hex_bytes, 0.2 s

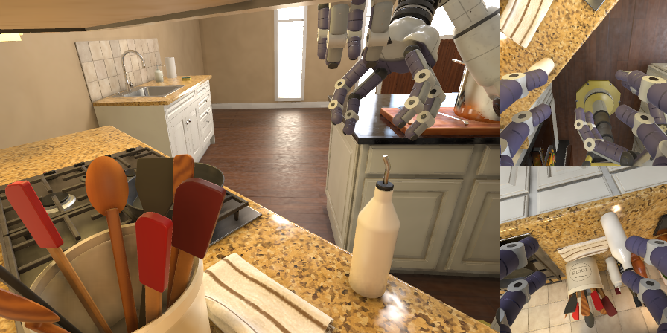R 263 185 603, -41 78 -47, 58 -18 -80, 126, tips 29 -78 235, 29 74 235, -29 74 235, -29 -74 235. L 171 32 552, 0 100 0, 12 0 99, 116, tips 29 76 235, 29 -65 235, -29 -65 235, -29 65 235. Camera 427, -2 42 91, 100 4 0

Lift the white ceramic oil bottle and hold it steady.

7EF84A99E74568974C64A8007CF7F380089180280089180280076F8028517CF8338008008008558007AA8008008608008008608008007A0800
